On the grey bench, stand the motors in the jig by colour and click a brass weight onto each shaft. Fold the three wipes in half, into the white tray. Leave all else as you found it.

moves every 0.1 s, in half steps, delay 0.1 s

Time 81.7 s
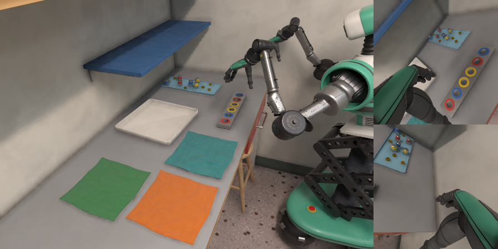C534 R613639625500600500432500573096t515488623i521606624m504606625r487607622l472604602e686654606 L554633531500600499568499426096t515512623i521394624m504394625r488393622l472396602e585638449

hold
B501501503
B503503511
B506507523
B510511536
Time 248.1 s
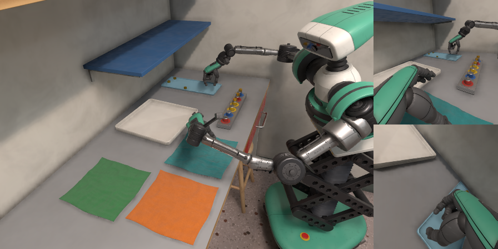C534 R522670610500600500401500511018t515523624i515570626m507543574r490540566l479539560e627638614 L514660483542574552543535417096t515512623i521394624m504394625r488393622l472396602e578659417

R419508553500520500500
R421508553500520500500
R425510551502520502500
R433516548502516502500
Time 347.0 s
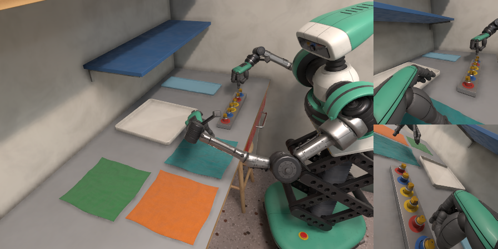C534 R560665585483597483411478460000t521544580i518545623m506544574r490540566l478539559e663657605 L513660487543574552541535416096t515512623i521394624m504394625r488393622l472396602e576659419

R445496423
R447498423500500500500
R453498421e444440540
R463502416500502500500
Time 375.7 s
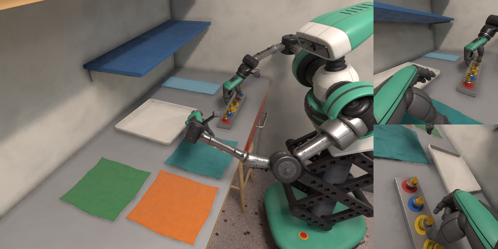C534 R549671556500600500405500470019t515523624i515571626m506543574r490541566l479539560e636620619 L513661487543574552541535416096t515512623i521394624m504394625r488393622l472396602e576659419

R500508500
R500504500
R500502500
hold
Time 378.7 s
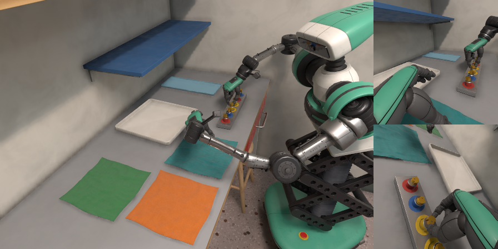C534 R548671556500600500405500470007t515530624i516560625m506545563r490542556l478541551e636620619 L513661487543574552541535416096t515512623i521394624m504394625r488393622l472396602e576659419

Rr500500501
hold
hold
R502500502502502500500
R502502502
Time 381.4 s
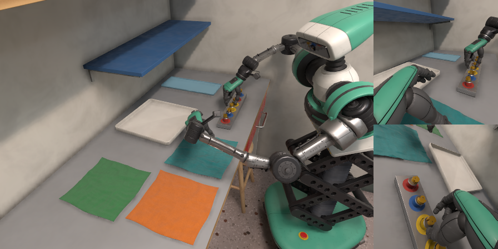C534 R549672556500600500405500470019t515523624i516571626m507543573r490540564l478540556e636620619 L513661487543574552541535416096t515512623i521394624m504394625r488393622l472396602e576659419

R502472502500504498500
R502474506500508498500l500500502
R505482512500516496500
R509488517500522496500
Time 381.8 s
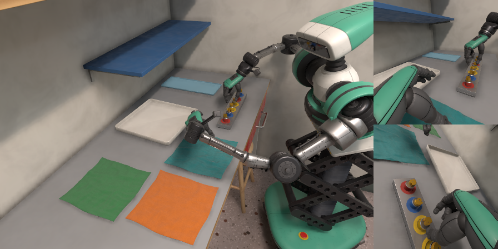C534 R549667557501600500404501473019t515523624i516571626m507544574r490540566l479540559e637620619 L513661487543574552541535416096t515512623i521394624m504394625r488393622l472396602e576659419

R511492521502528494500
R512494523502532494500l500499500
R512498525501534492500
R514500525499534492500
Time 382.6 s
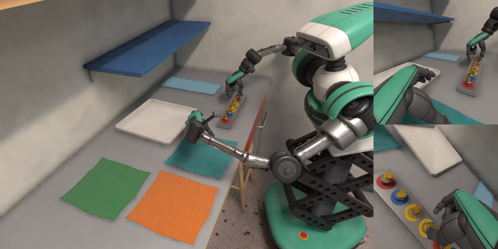C534 R554666566509600497402509516019t515523624i516571626m507544574r490540566l478539559e639623619 L513661487543574552541535416096t515512623i521394624m504394625r488393622l472396602e576659419

R507506516502520494500
R505506510500512496500
R504504504500506498500
R502502502
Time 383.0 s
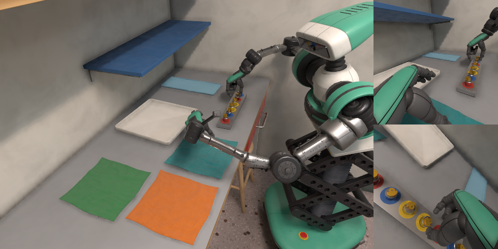C534 R555667569512599496405512529019t515523624i516571626m507544574r490540566l478539559e638623619 L513661487543574552541535416096t515512623i521394624m504394625r488393622l472396602e576659419

hold
hold
hold
R502506500
R504512500500502500500
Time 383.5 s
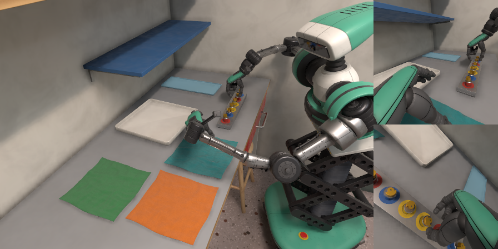C534 R556668569512599496405512529019t515523624i516571626m507544574r490540566l478539559e638623619 L513661487543574552541535416096t515512623i521394624m504394625r488393622l472396602e576659419

R504516500
R502516500
R502516500
R502512500
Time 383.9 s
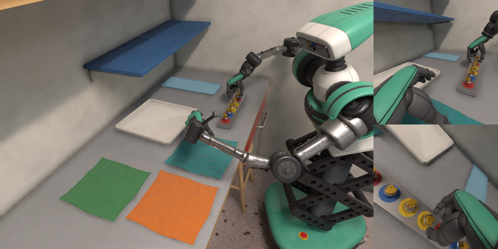C534 R556671569512599496405513530019t515523624i516571626m507544574r490540566l478539559e639624619 L513661487543574552541535416096t515512623i521394624m504394625r488393622l472396602e576659419

R500508500
hold
hold
R500500500
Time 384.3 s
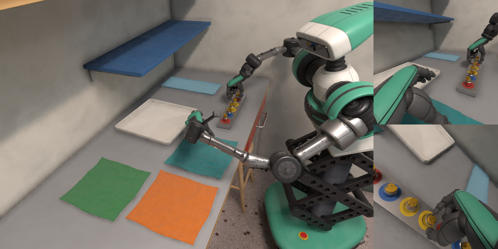C534 R556672569512599496405512530019t515523624i516571626m507544574r490540566l478539559e639624619 L513661487543574552541535416096t515512623i521394624m504394625r488393622l472396602e576659419

Rt500504500i500495500
hold
Rt500504500i500494500
Rt500504500i500494500
Ri500494500
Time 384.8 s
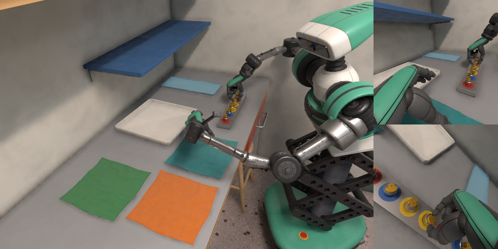C534 R556672569512599496405512530011t515528624i516564626m507544574r490540566l478539559e639624619 L513661487543574552541535416096t515512623i521394624m504394625r488393622l472396602e576659419

Rt500503500i500494500
Rt500503500i500498499
Rt500501500i501496499
Rt500507498i501491497m500500499r500500498l501501499
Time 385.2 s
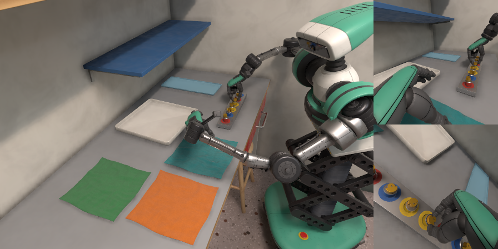C534 R556672569512599496405512530008t515529624i516561626m507544574r490540566l478539559e639624619 L513661487543574552541535416096t515512623i521394624m504394625r488393622l472396602e576659419

Rt501512496i502486495m500500497r500500497l501501497
Rt501514496i502485495
Rm500500497r500500497l501500497
Rt501511497i502488496m500500497r500500497l500500498
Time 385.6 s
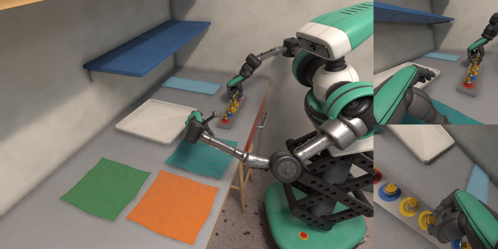C534 R556673569512599496405512530006t515531624i516559625m507544571r490540563l479540556e639624619 L513661487543574552541535416096t515512623i521394624m504394625r488393622l472396602e576659419

Rt500506498i501492498m500500497l500500498
Rt500505499i501494499m500500497r500500497l500500498
Rm500500497l500501498
R502498500i501493498m500500497r500501498
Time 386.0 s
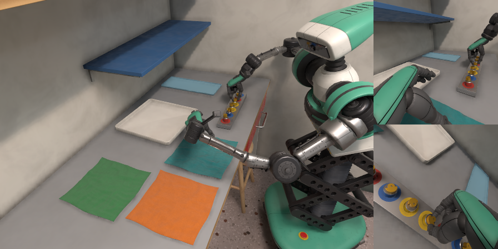C534 R556672569512599496405512530007t515530624i516560626m507544567r491540559l479540554e639624619 L513661487543574552541535416096t515512623i521394624m504394625r488393622l472396602e576659419

R502496498l500501499
R502494498
Rt501506498r499501499
R500494500
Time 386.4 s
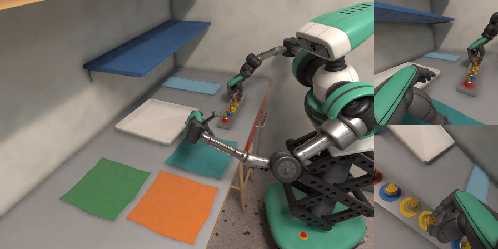C534 R556672569512599496405512530007t515529624i516560626m507544566r490541558l479541553e639624619 L513661487543574552541535416096t515512623i521394624m504394625r488393622l472396602e576659419

hold
hold
hold
R502500500500498502500
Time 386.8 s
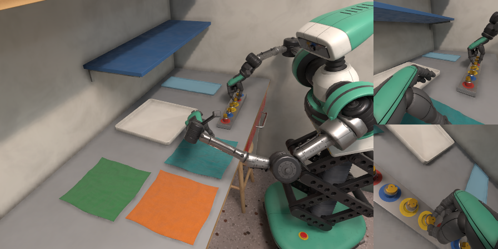C534 R556671569512599496405512530007t515529624i516560626m507544566r490542558l478541553e639624619 L513661487543574552541535416096t515512623i521394624m504394625r488393622l472396602e576659419

R502502502
R502504502
hold
R500502498
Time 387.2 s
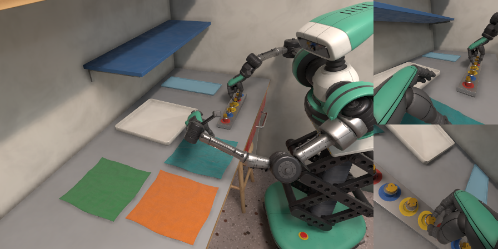C534 R556672569511599496405512529007t515529624i516560626m507544566r490542558l478541553e640625619 L513661487543574552541535416096t515512623i521394624m504394625r488393622l472396602e576659419

hold
R502500500
hold
hold
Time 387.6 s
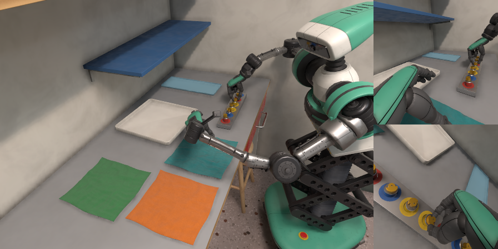C534 R556672569511599496405511529007t515530624i516560626m507544566r490542558l478541553e640625619 L513661487543574552541535416096t515512623i521394624m504394625r488393622l472396602e576659419

hold
R500500498502500498500t501503499i501497499
R500502498t500499500i500499500
Ri500501500
R502502500500502498500t500498500i500502500
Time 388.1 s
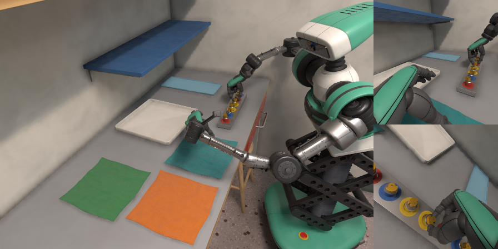C534 R556672569512599497405512529008t515529624i516560626m507544566r490542558l478541553e639624619 L513661487543574552541535416096t515512623i521394624m504394625r488393622l472396602e576659419

Rt500498500i500502500
Rt500497500i499502500
Rt500493500i499510499m500500502r500500502l500499502
Rt500495500i499511499m500501504l500499504
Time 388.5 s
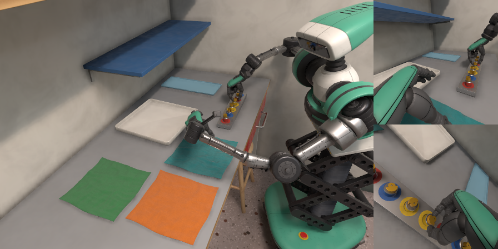C534 R556673569512599497406513530013t515526624i515564626m507544566r490542558l478541553e638623619 L513661487543574552541535416096t515512623i521394624m504394625r488393622l472396602e576659419

R500498500t500498500i500508499m500500504r501497504
R500492500i500501500m499499505r500498504l500500503
R500486500m499499505
R500480500498498502500r500500502l500500502
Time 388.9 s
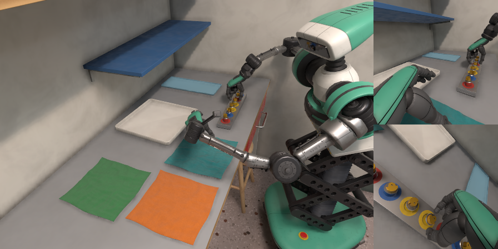C534 R556672569513599497406513530020t515523624i515572625m506543571r490539563l478540557e638623619 L513661487543574552541535416096t515512623i521394624m504394625r488393622l472396602e576659419

R500476502r500500502
R502474506498494502500l501500501
R505476510500488504500i500499500e522520499
R507482516500480506500r500501501l501499501e530538492
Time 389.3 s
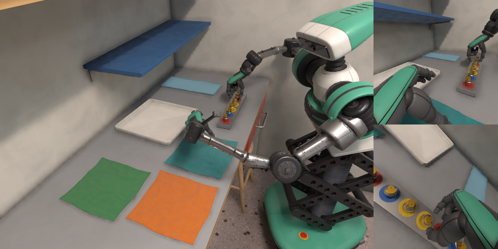C534 R556667570511599496404512527020t515523624i515572625m506543573r490539565l478540559e641626619 L513661487543574552541535416096t515512623i521394624m504394625r488393622l472396602e576659419

R509490519500474506500r500501501
R510494523498468506500
R510496525498466506500
R512498525501466508500
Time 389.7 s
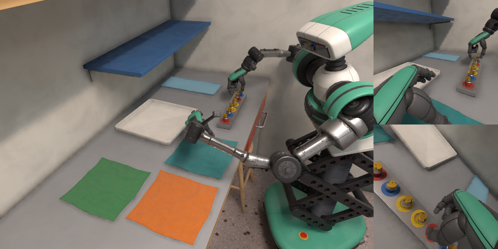C534 R558666574508600498401508509019t515523624i515572625m506543574r490540566l479539560e649638616 L513661487543574552541535416096t515512623i521394624m504394625r488393622l472396602e576659419

R512500525501468508500
R512502525501468508500
R512502525501468508500
R510504523500470506500
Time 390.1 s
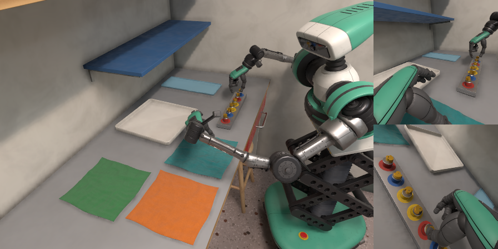C534 R560666580503600500401503486019t515523624i515572625m506543574r490540566l479539560e657647612 L513661487543574552541535416096t515512623i521394624m504394625r488393622l472396602e576659419

R507506520500474504500e521514491
R505506514500482504500
R505506508500490502500
hold
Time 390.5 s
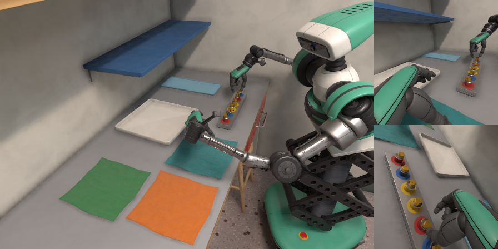C534 R561667583500600500404500471019t515523624i515572625m506543574r490540566l479539560e660649610 L513661487543574552541535416096t515512623i521394624m504394625r488393622l472396602e576659419

hold
hold
R502508502
R504516502
